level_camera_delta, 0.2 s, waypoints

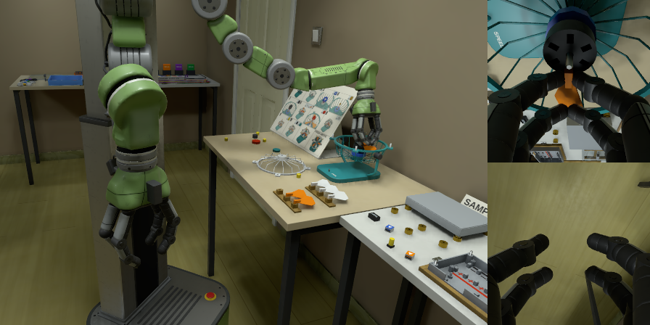R -151 362 524, 0 100 0, 69 0 72, 35, tips 19 -26 146, 18 25 147, -18 25 147, -18 -25 146. L 457 381 1254, 8 93 -35, 96 2 27, 4, tips 18 9 147, 18 -10 148, -18 -7 146, -18 6 146. Base. Camera 516, 2 36 93, 100 -5 0

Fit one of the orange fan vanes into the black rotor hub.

R500500500t500500500i500500500m500500500r500500500 L500500500500500500502t500500500i500498500m500498500r500500500 B500500500
